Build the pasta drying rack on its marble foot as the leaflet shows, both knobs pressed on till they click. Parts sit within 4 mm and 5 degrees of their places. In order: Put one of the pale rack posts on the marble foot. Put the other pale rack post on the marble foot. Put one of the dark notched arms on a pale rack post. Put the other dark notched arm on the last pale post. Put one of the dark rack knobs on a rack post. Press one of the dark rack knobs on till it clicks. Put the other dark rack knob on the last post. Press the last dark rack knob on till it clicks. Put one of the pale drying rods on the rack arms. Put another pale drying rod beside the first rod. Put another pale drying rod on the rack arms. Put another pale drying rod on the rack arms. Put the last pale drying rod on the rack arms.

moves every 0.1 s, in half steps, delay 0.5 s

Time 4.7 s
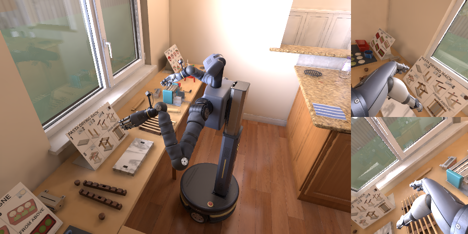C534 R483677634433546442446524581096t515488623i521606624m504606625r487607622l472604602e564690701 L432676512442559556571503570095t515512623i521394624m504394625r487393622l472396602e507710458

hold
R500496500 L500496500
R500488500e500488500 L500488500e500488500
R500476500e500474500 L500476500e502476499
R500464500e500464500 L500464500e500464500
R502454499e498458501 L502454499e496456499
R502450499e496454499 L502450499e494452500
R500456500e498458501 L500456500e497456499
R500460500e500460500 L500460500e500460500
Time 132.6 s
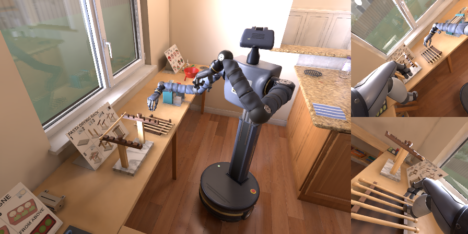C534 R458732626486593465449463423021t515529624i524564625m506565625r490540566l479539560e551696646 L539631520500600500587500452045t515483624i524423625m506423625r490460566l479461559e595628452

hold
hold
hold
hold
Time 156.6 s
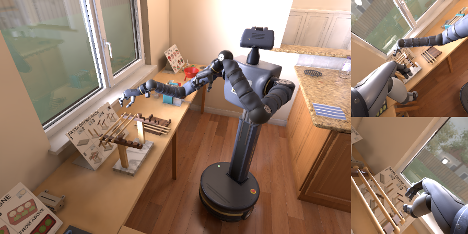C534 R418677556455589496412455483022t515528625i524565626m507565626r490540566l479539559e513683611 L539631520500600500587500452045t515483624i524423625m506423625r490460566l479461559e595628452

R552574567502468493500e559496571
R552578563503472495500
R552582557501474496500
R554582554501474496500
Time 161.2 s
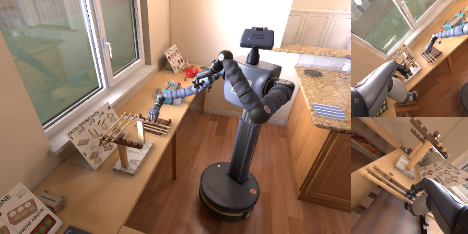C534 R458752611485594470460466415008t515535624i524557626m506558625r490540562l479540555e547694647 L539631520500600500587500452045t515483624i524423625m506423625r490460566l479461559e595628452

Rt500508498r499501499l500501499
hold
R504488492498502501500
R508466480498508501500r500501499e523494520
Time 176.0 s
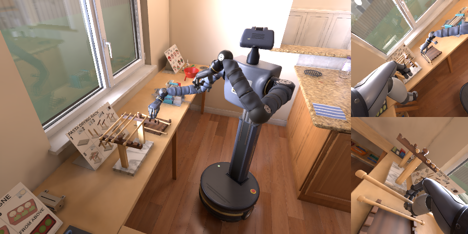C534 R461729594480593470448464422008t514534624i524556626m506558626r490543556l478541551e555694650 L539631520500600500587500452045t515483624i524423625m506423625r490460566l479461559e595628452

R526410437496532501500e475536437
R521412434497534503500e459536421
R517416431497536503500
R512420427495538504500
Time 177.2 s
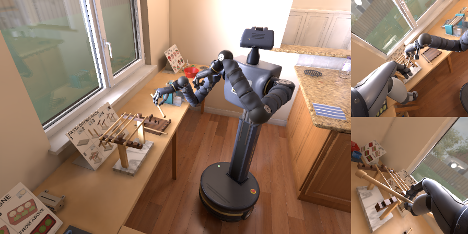C534 R472675554457589486413455478008t514534624i524556626m506558626r490543556l478541551e541705614 L539631520500600500587500452045t515483624i524423625m506423625r490460566l479461559e595628452

R443544424495538504500e457458447
R445546430495536504500e477460430
R455550439497530503500e496470430
R467550452497522503500e503478444
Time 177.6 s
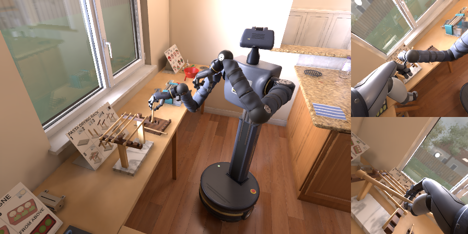C534 R465675537453588496412453504008t514534624i524556626m506558626r490543556l478541551e536702591 L539631520500600500587500452045t515483624i524423625m506423625r490460566l479461559e595628452

R482544472498512501500
R493534492
R498520501498500501500
hold
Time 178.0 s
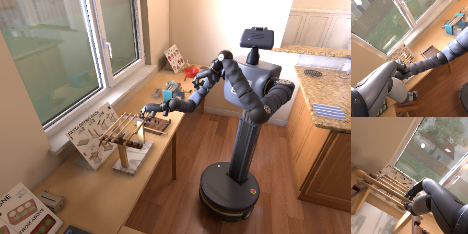C534 R453684521451587508418451529008t514534624i524556626m506558626r490543556l478541551e528694577 L539631520500600500587500452045t515483624i524423625m506423625r490460566l479461559e595628452

hold
hold
hold
hold
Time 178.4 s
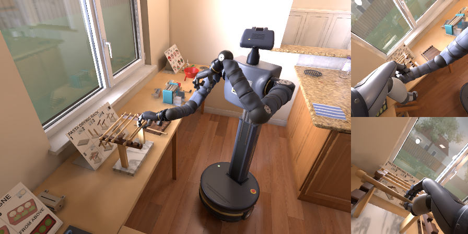C534 R450693516451586511421450536008t514534624i524556626m506558626r490543556l478541551e529691569 L539631520500600500587500452045t515483624i524423625m506423625r490460566l479461559e595628452

Rt503509498m500495498l500501500
hold
hold
hold
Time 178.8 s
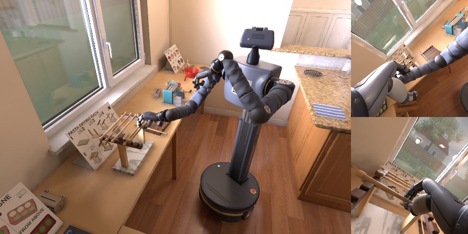C534 R450693516450586511421450536008t514534624i524556626m506558626r490543556l478541551e530692570 L539631520500600500587500452045t515483624i524423625m506423625r490460566l479461559e595628452

hold
R503502501502498499500
R503504503502494499500
R503510501
R501514502t501510497m499496498
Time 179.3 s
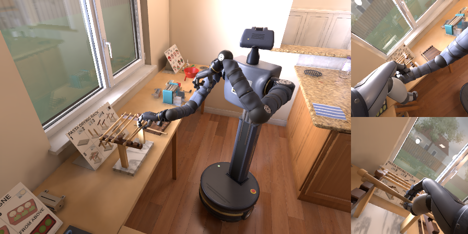C534 R450693516450586511421450536008t516534625i524556626m507557625r490543556l478542551e530692570 L539631520500600500587500452045t515483624i524423625m506423625r490460566l479461559e595629452

R500516500
R499516498
R498512494502500499500
R498508492504500499500
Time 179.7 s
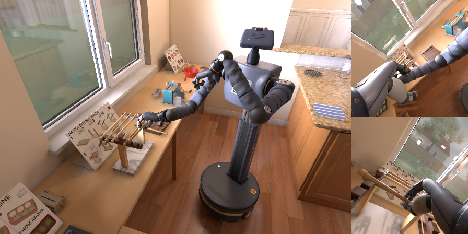C534 R450694517450586510420450534008t516534625i524556626m507557625r490543556l478542551e530692571 L539631520500600500587500452045t515483624i524423625m506423625r490460566l479461559e595629452

R498508494506500498500
R499510498507500496500
R500510500507500496500
R502506499506500498500
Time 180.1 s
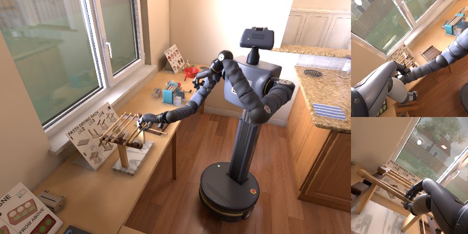C534 R450698516450586510420450534008t515534625i524556626m506557625r490543556l478542551e531693571 L539631520500600500587500452045t515483624i524423625m506423625r490460566l479461559e595629452

R503504501504500499500
hold
hold
hold
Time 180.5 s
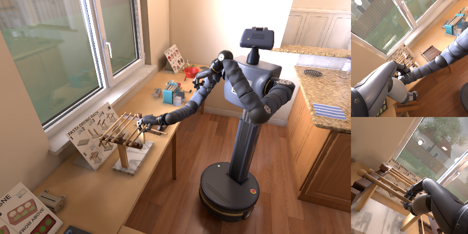C534 R449700516452587514419450531008t515534625i524556626m506557625r490543556l478542551e530692570 L539631520500600500587500452045t515483624i524423625m506423625r490460566l479461559e595629452

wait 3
Rt500505499i499497499m500498499
Rt500499500i500499500m500499500
Rt500498500i500502500m500501500
Rt500497500i500503500m500503500
Rt500497500i500504500m500504500
R502496499t500495500i500507500m500506500r500499502l500499501
R510476499t500497500r500496504l501498505
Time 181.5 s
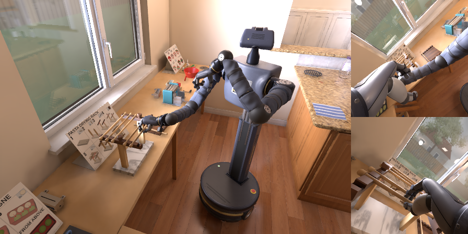C534 R450700516453587516419450530008t515534625i524557626m506557625r490543556l478542551e530692569 L539631520500600500587500452045t515483624i524423625m506423625r490460566l479461559e595629452

R519450500500498500500t500499500r500499505l500499503
R521428518502488499500r500499503l501498503
R516420543501476497500i499500500r500501504l501498503e481508551
R509422565501468496500e476510573
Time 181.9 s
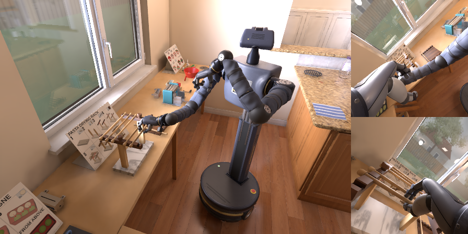C534 R450700516453587516419450530014t515531625i524560626m506560626r490543556l478542551e530692569 L539631520500600500587500452045t515483624i524423625m506423625r490460566l479461559e595629452

R502426577503464495500r500501503e474508580
R499432580503462495500r500500502l500500502e474502582
R498434578503462495500e474496582
R500442578503462497500e479492583
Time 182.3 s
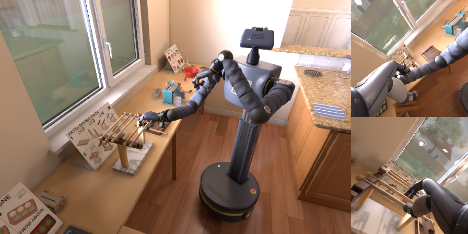C534 R453691517453587515417450527022t515528625i524565626m506565626r490541561l478540555e530692570 L539631520500600500587500452045t515483624i524423625m506423625r490460566l479461559e595629452

R501458580503462497500r500499501l500501501e485494589
R499480580501462496500
R499500580500460494500
R498522578503460495500
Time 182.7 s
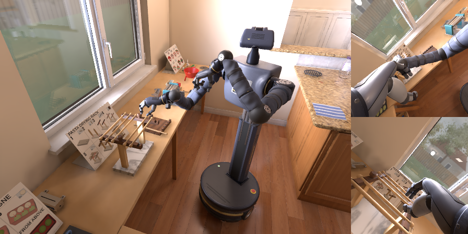C534 R454675532453588504412453504022t515528625i523565626m506565626r490542564l479538558e524694587 L539631520500600500587500452045t515483624i524423625m506423625r490460566l479461559e595629452

R498542578503462495500
R500564576503464495500
R501580573501464496500
R499590568501466496500e569512570
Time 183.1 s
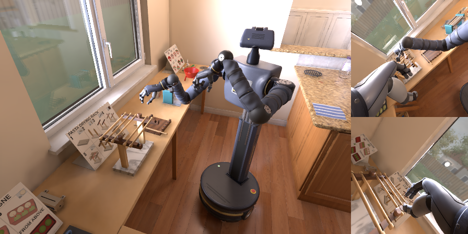C534 R454666548456590492413456478022t515528625i523565626m506565626r490541566l478539560e521693606 L539631520500600500587500452045t515483624i524423625m506423625r490460566l479461559e595629452

R499594561501470496500
R498598553501472496500
R498600551501474497500
R500602551501476497500
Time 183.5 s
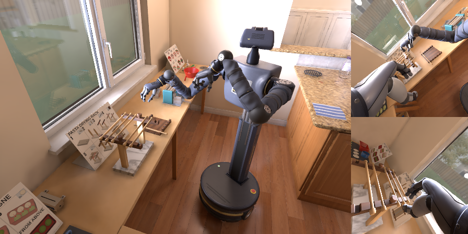C534 R454675565463591483421459453022t515528625i523565626m506565626r490540566l478539560e530694628 L539631520500600500587500452045t515483624i524423625m506423625r490460566l479461559e595629452

R500602551503476497500e524500515
R499600549503474497500e512502504
R499600549501474497500
R498600545501476497500
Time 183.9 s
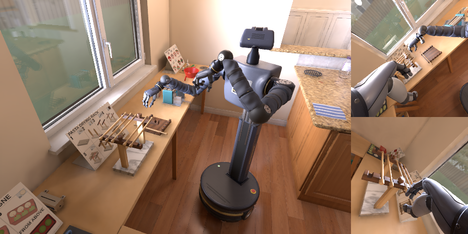C534 R454695578471592475433462436022t515528625i523565626m506565626r490540566l478539560e544696642 L539631520500600500587500452045t515483624i524423625m506423625r490460566l479461559e595629452

R497598541501478497500
R495588531502482499500
R495576518502488499500
R497556505502492499500
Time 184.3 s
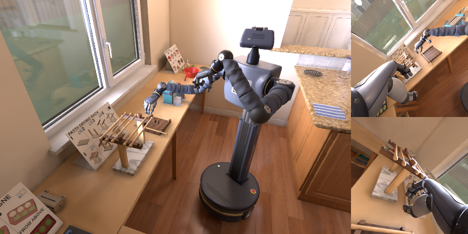C534 R454716589478593472445464425022t515528625i523565626m506565626r490540566l478539560e549695645 L539631520500600500587500452045t515483624i524423625m506423625r490460566l479461559e595628452

R497536499
R499518498
hold
hold
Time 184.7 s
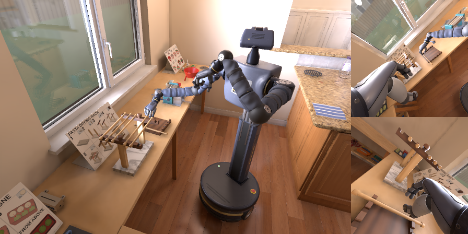C534 R453737597484594469457465417022t515528625i523565626m506565626r490540566l478539560e546696643 L539631520500600500587500452045t515483624i524423625m506423625r490460566l479461559e595629452

hold
hold
R498516494
R494534489
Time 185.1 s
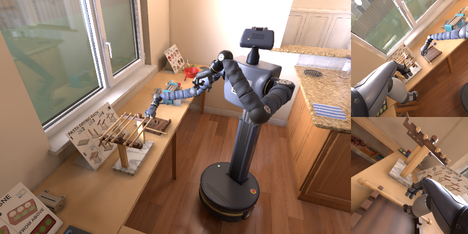C534 R453746598486594469460466415022t515528625i523565626m506565626r490540566l478539560e543697639 L539631520500600500587500452045t515483624i524423625m506423625r490460566l479461559e595628452

R494540487
R494538489
R498530492
R498522494
hold
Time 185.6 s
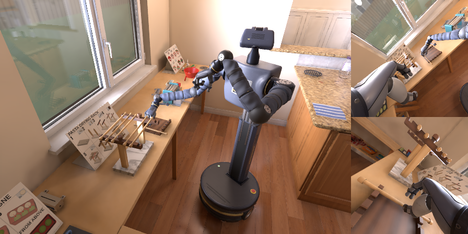C534 R452748597485594469460466415022t515528625i523565626m506565626r490540566l478539560e543697639 L539631520500600500587500452045t515483624i524423625m506423625r490460566l479461559e595628452

hold
hold
R500500500
Rt500506500i500494500m500495500
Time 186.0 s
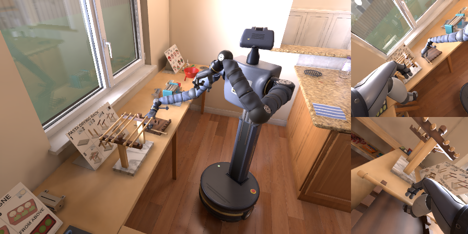C534 R451756595486594469460466415022t515528625i523565626m506565626r490540566l478539560e541698634 L539631520500600500587500452045t515483624i524423625m506423625r490460566l479461559e595628452

Rt500507500i500493500m500494500
Rt500507499i500492499m500494499
Rt500506499i500492499m500494499
Rt500501500i500495500m500495500
Rt500504499i500498499m500499500
Rt501509497i499497498m500499498r500500498l501500498
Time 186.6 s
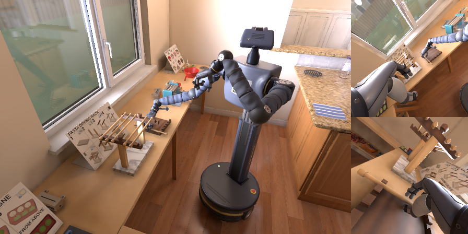C534 R451757595485594469460466415019t515530625i523564626m506564626r490540566l478539560e540698633 L539631520500600500587500452045t515483624i524423625m506423625r490460566l479461559e595628452

Rt501512496i499496498m500498498r500500497
R500498500t501510497l501500497
R500484500t501510497i499494498m499495498r500500497
R500468500r500500497l500500497
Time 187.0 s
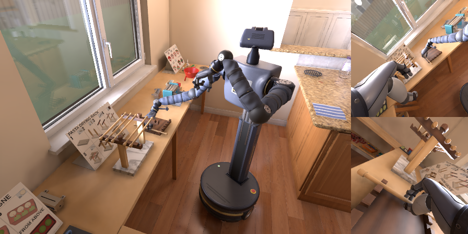C534 R451757595485594469460466415009t515534625i524557626m507558626r490540566l478539560e540698633 L539631520500600500587500452045t515483624i524423625m506423625r490460566l479461559e595628452

R500458500r500500497
R502456499
R500462500r500500497l500501498
R501474502
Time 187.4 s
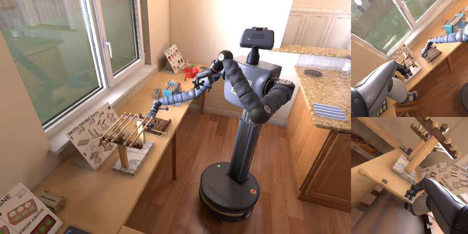C534 R451757595485594469460466415008t515535624i524558626m507558625r490540564l479539558e540698633 L539631520500600500587500452045t515483624i524423625m506423625r490460566l479461559e595628452

R500488500
Rr499501498l500501498
hold
hold
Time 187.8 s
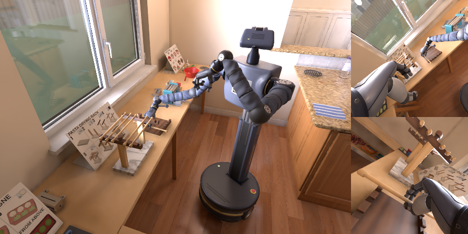C534 R451749595485594469460466415008t515535624i524557626m506558625r491540560l479539555e542698636 L539631520500600500587500452045t515483624i524423625m506423625r490460566l479461559e595628452

R511476490501506502500r500502499l500501499
R522452478501512502500
R531428467499518503500
R537412460496522501500
